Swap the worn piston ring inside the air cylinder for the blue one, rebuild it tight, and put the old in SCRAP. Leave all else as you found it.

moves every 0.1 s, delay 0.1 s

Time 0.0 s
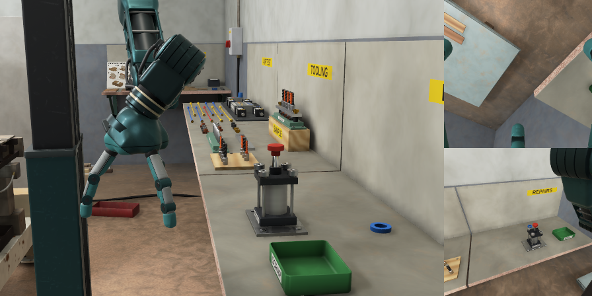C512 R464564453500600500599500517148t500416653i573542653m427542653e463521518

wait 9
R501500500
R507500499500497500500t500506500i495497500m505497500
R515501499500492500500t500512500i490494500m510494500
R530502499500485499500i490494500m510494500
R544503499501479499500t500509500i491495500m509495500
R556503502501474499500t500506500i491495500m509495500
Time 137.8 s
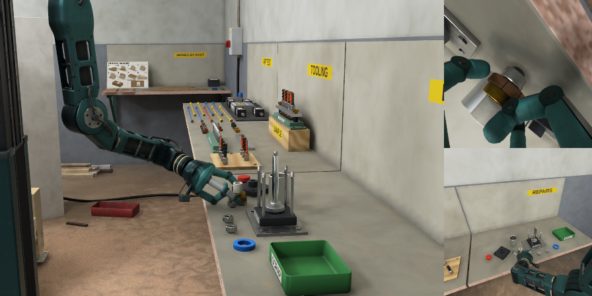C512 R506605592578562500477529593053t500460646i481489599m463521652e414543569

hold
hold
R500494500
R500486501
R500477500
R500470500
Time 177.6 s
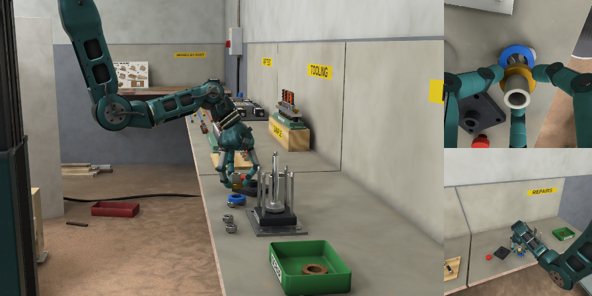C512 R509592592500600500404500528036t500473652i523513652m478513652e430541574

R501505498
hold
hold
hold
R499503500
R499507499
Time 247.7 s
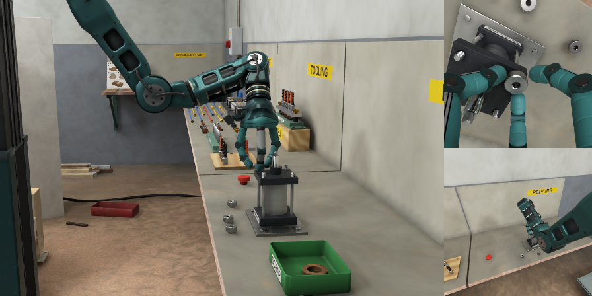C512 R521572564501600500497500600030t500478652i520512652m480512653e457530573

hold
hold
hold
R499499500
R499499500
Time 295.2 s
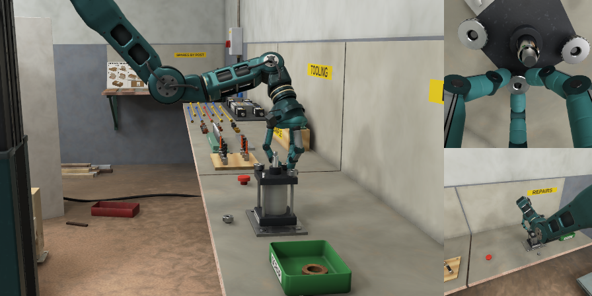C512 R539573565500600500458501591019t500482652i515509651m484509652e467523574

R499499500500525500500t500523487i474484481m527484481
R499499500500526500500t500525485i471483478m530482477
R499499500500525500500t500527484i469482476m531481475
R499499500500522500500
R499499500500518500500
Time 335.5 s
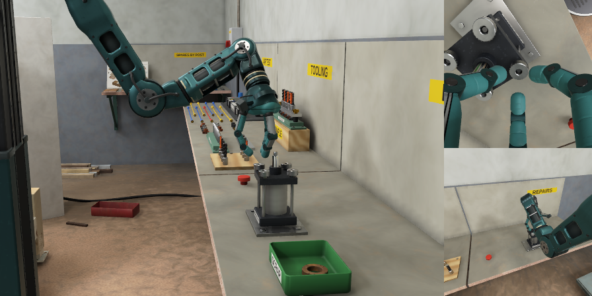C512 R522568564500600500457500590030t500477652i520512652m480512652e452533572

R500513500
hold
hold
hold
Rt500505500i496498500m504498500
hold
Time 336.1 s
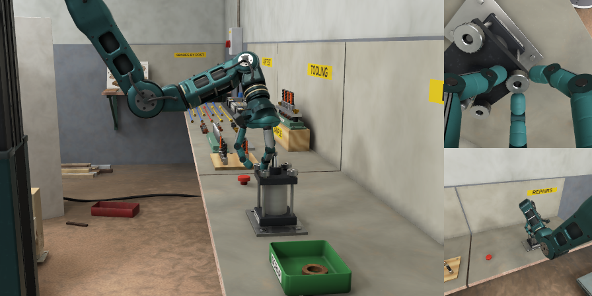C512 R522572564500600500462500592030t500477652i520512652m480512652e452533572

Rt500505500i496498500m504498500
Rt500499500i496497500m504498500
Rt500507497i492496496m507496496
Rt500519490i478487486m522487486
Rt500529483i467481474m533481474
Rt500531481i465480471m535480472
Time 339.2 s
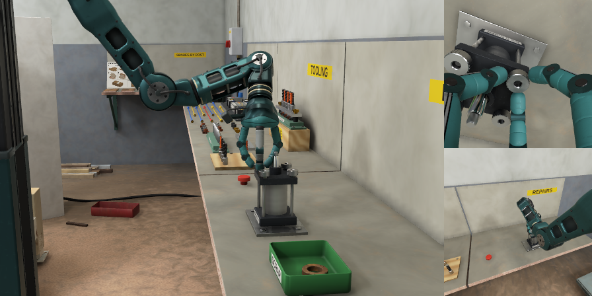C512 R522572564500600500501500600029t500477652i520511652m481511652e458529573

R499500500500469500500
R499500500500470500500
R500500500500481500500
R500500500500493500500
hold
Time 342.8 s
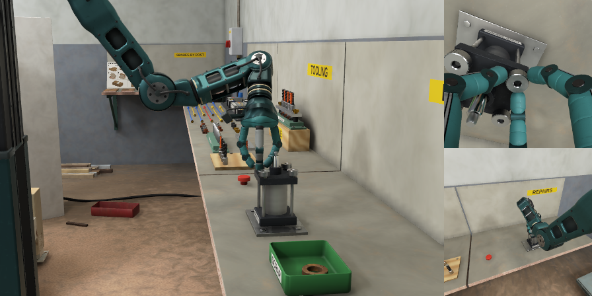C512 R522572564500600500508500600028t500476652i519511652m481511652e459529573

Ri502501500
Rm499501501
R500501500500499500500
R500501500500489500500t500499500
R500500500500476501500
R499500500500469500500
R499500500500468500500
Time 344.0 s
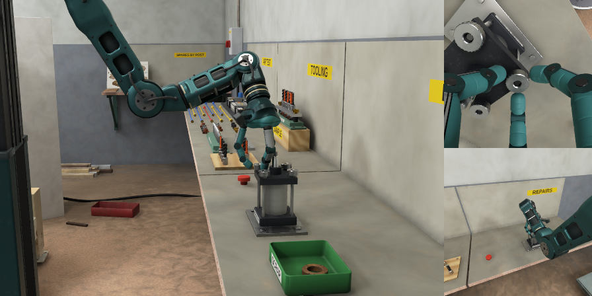C512 R522572564500600500461500592031t500476653i521512652m480512653e452533572

Rt500505500i496498500m504498500
Rm505497500
Rt500505500i496497500
Rt500501500i495497500m505497500
R500500500t500504498i495497498m505497498
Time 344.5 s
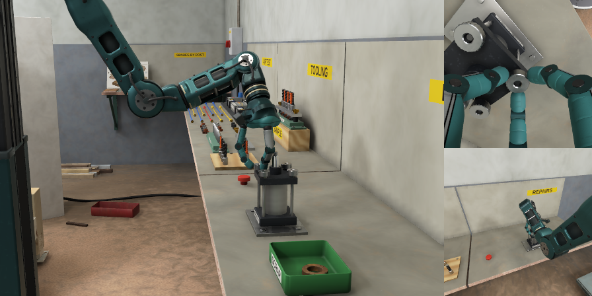C512 R522572564500600500461500592024t500480653i518510653m483510653e452533572

Rt500516492i481489488m519489488
Rt500527484i469482476m531482476
Rt500532480i464479469m536479469
R500499499500502500500t500531481i465480471m534480471
R499499499500506500500
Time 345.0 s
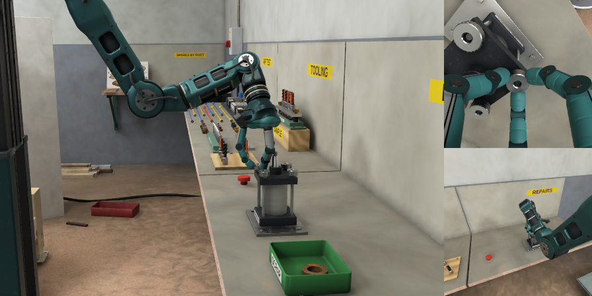C512 R522573564500600500461500592019t500481652i516509652m486508651e452533572

R499499499500512500500m533481472
R499499499500517500500
R499499499500520500500
R499499500500520500500
R499499500500518500500
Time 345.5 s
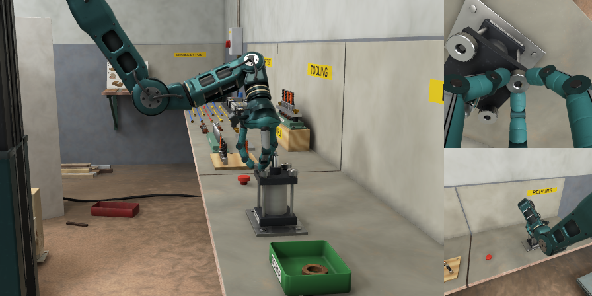C512 R522573564500600500487500599019t500482652i515509652m486508651e456530573

R499499500500512500500
R499499500500507500500
R499499500500505500500
R499499500500504500500
R499499500500504500500
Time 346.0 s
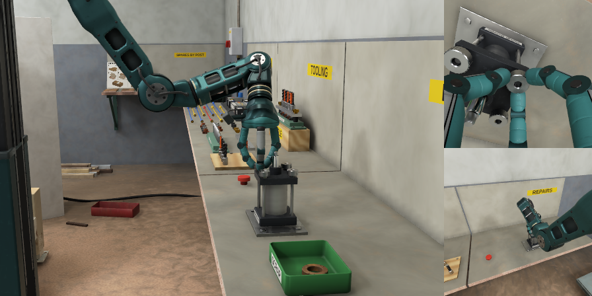C512 R522573564500600500504500600018t500482652i515509652m486508651e459529573

R499499500500504500500
hold
hold
Rt500519490i477486485m522487485
R499498500t500503498i496497498m504497498
Rt500499500i501500500m499500500
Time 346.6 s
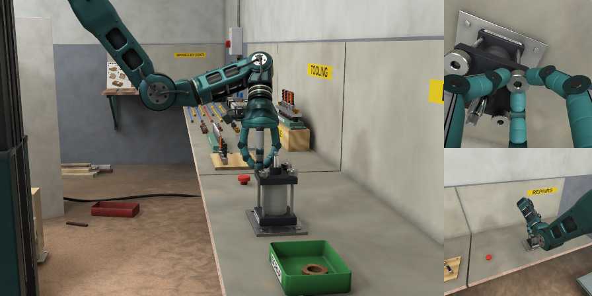C512 R522573564500600500508500600019t500482652i515509652m485509652e459529573

Rt500499500i501501500
Rt500499500i501501500m499500500
Rt500498500i502501500
Rm499500499
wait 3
Rt500501500
hold
R500501500500495500500
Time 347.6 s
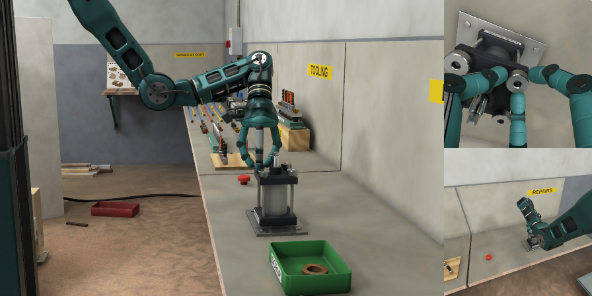C512 R522572564500600500508500600026t500478652i519511652m482510652e459529573

R500501500500483500500
R500500501500473500500t500499500i501501500m498501501
R500500500500469500500
R500500500500473500500
R499500500500485500500
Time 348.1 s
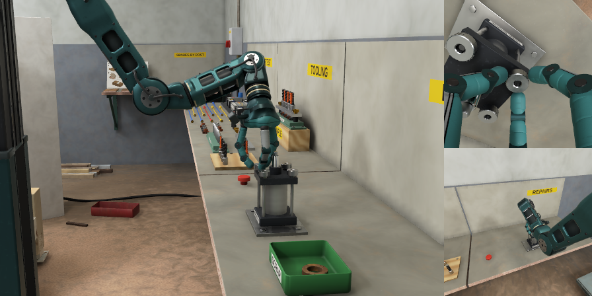C512 R522572564500600500470500595028t500478652i520511652m481511652e453532573

Rt500499500
hold
R501500500t500499500i501500500m499501500
Rt500504500i497498500m504498500
Ri496498500
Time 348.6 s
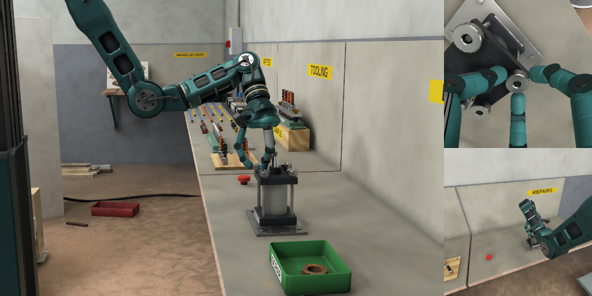C512 R522572564500600500462500592030t500477652i520512652m480512652e452533572

Rt500504500
Rt500499500i496498500m504497500
Rt500503499i496498498m504498498
Rt500515493i482489489m518489489
Rt500526485i470482477m530482477
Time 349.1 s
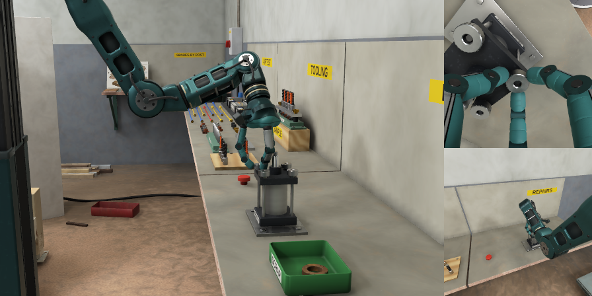C512 R522572564500600500462500593022t500480652i517510652m484509653e452533572

Rt500531481i465480471m535480470
R500499500500502500500t500529482m534480471
R500499500500507500500m534480472
R500499500500512500500
R500499500500516500500
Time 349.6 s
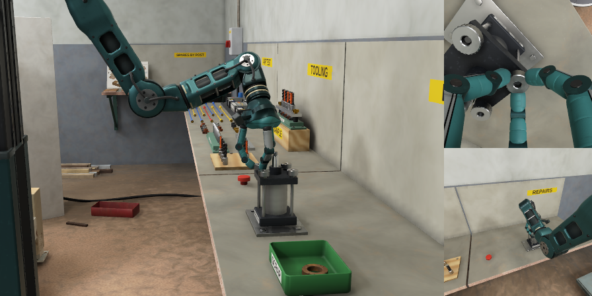C512 R522573564500600500468500595018t500482651i515509651m485508651e454532573

R500499500500518500500
R500499500500519500500
R499499500500518500500
R499499500500516500500
R500499500500512500500
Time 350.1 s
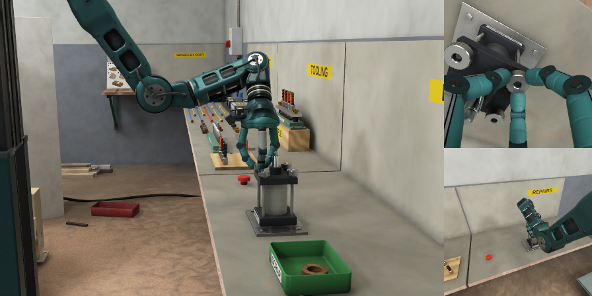C512 R522573564500600500500500600018t500482651i515509651m485508651e458529573

hold
hold
Rt500525486i470482478m530482478
Rt500511495i486492493m514492493
R499498500t500499500i500500501m500500501
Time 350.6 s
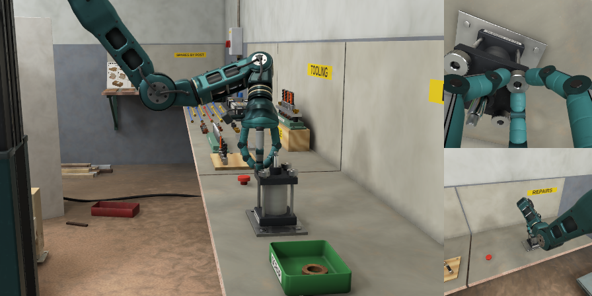C512 R522573564500600500508500600019t500482651i515509651m485509652e459529573

Rt500499500i501500500m499500500
Rt500499499i501501499m499501499
Rt500499500i501501499m499501499
Rt500499499
Rm500500499
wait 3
R500501500500489500500t500501500
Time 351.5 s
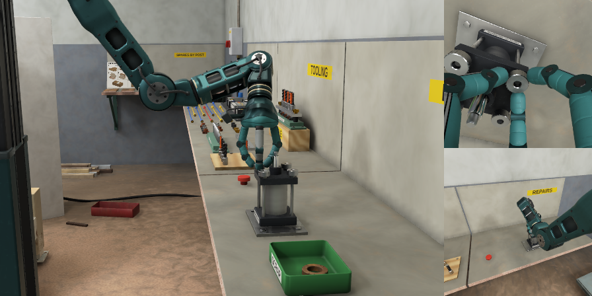C512 R522572564500600500508500600025t500478651i518510652m482510651e459529573

R500501500500476500500
R500500500500469500500
R500499500500468500500
R500500500500478500500
hold
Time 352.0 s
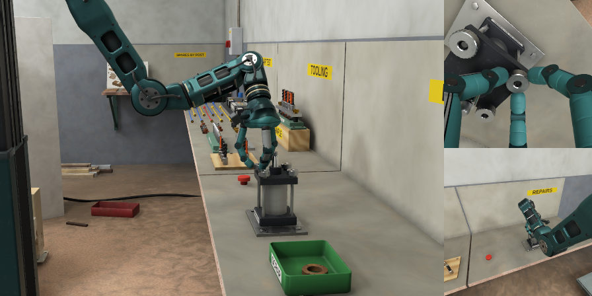C512 R522572564500600500464500593025t500479651i518510652m482510651e452533572

R500500500
R500500500500500499500
hold
R500500500500500500500
hold
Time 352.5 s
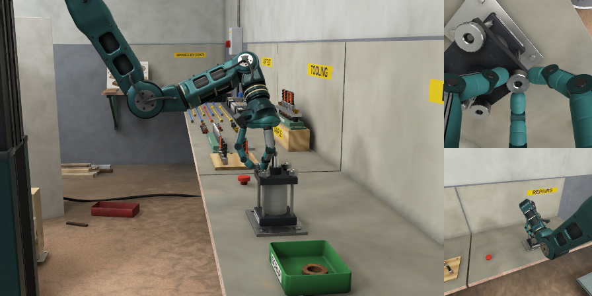C512 R522572564500600500460500592025t500479651i518510652m482510651e452533572

Rt500498502i500500501m499501502
Rt500502502i497499501m502499502
Rm502499501
Rt500505500i496498500m505497500
Rt500501500i500500499m505497500
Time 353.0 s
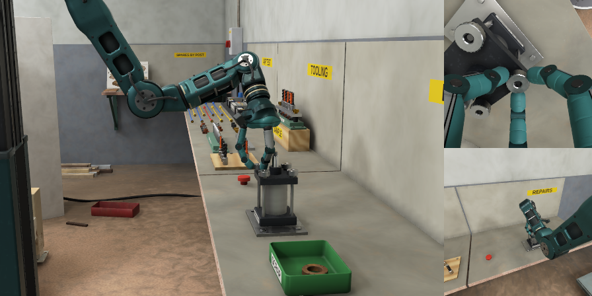C512 R522572564500600500460500592023t500480653i517510653m484509654e452533572

Rt500510495i487493493m513493493
Rt500522488i474485483m526485482
Rt500524487i472484481m528484479
Rt500522488m527485481
R499499500500504500500
R499499500500510500500
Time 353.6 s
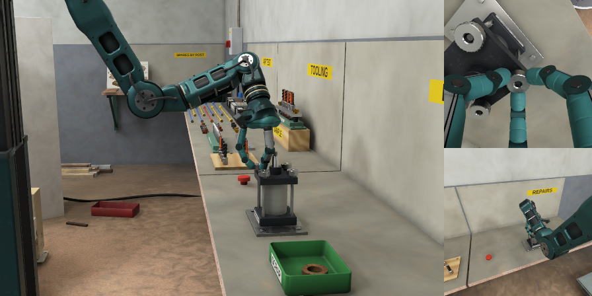C512 R522572564500600500462500593019t500482652i516509652m485508652e452533572

R500499500500515500500t500523487i472484480m528484479
R500499500500518500500t500524487
R499499500500520500500t500522488i473484482m526485481
R499499500500520500500
R499499500500518500500
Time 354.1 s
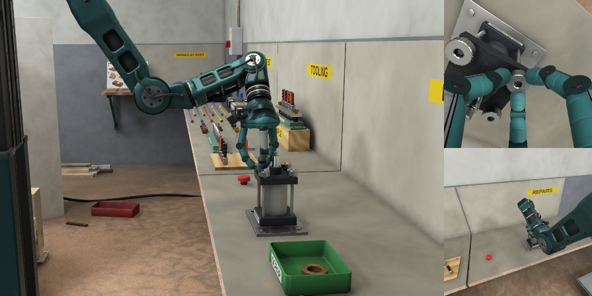C512 R522573564500600500494500600019t500482652i516509652m485509652e457530573

R500499500500514500500
R499499500500509500500
hold
Rt500523487i472483480m528484479
Rt500526485i469482477m531482476
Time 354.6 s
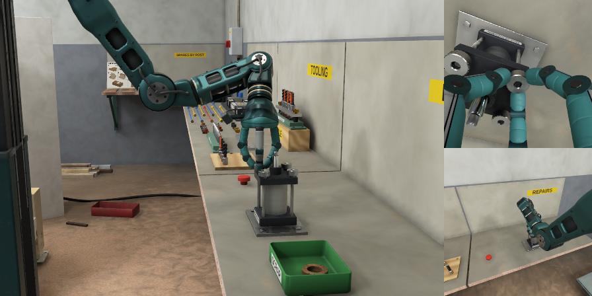C512 R522572564500600500508500600019t500482652i516509652m485509652e459529573

Rt500524487i471483480m529483479
Rt500510495i487492493m513492493
Rt500499500i500500501m499500500
Rt500499500i501501500
R500499500t500498500i502501500m499501500
Ri502501499m499501499
Rt500496499i504502499m497502499
Rt500490500i508505500m490506499
Rt500487500i512507500m487507500
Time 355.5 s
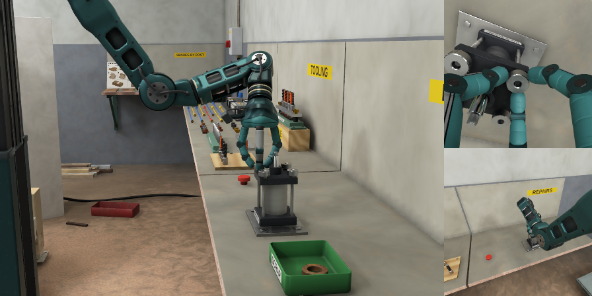C512 R522572564500600500508500600031t500476652i521512652m480512652e459529573

hold
Ri506503500
Rt500498500m498501500
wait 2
R500499500
R500499500500498500500
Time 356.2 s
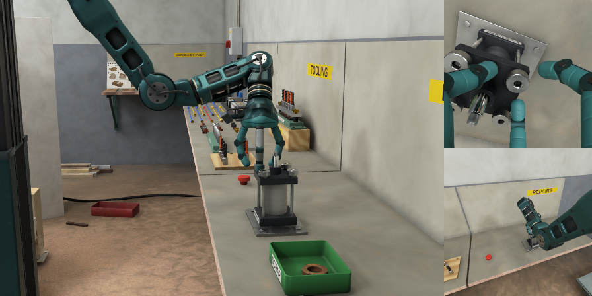C512 R522572564500600500508500600053t500465652i530517652m470517652e459529573

R500500500500495500500
R499500500500490500500
R500497501500486500500
R499489504500484500500
R499481507500483500500
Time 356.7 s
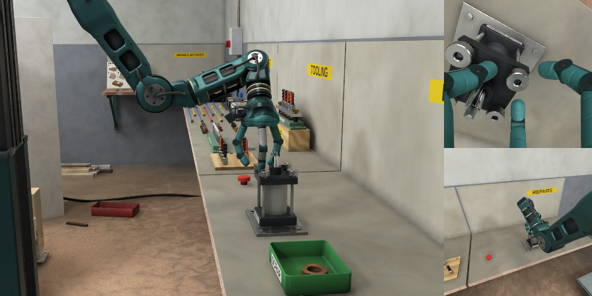C512 R522570565500600500489500599053t500465652i530517652m470517652e457530573

R499481516500482500500
R498488526500482500500
R497498537500482500500
R497507545500482500500
R497512549500482500500
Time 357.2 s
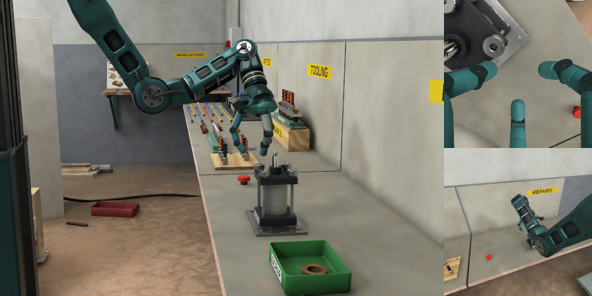C512 R521566580500600500456501590053t500465652i530517652m470517652e454531579

R496514548500482500500
R496514547501482500500
R496514546501482500500
R497514546501482500500
R497514547500482500500
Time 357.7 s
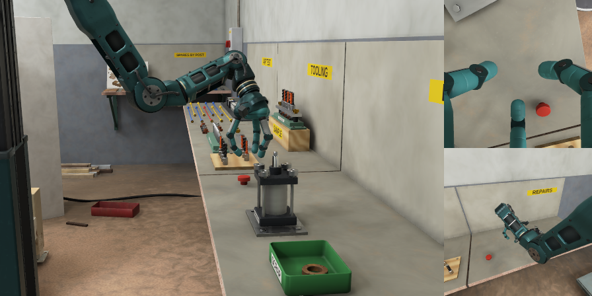C512 R519574606500600500429500570053t500465652i530517652m470517652e450531588

R497514547500482500500
R496514547501481500500
R496515548501482500500
R496516547501483500500
R497518546501483500500
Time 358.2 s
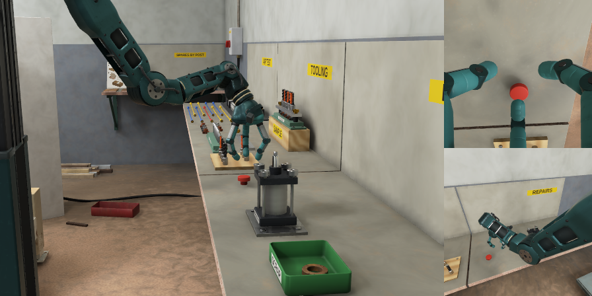C512 R518582632500600499410500543053t500465652i530517652m470517652e451527598

R497521542501482500500
R498524533501482499500
R499526523501483499500
R499522512501486500500
R499516504500490500500
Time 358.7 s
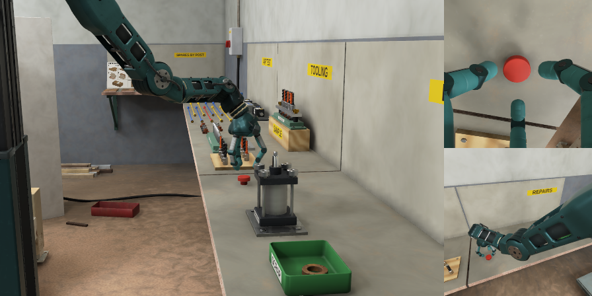C512 R517594647499600499401499513053t500465652i530517652m470517652e453522606

R500508501501495499500
hold
R501500500500500500500
R501500499
hold
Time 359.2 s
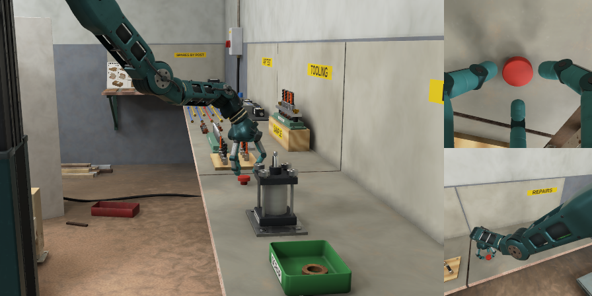C512 R517596648500600500400500508053t500465652i530517652m470517652e453522606

hold
hold
R499508500
R499515500
R500515501
R501512500
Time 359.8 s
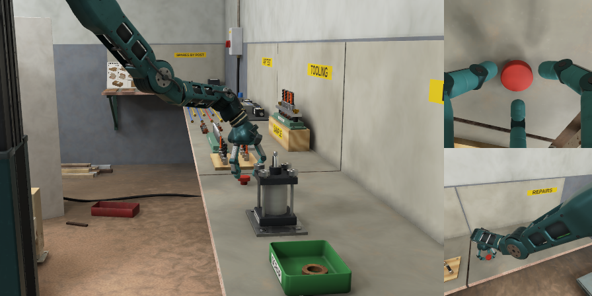C512 R517600648500600500400500508053t500465652i530517652m470517652e454520607

R501507500
hold
hold
hold
Rt500505500i497498500m504498500
hold
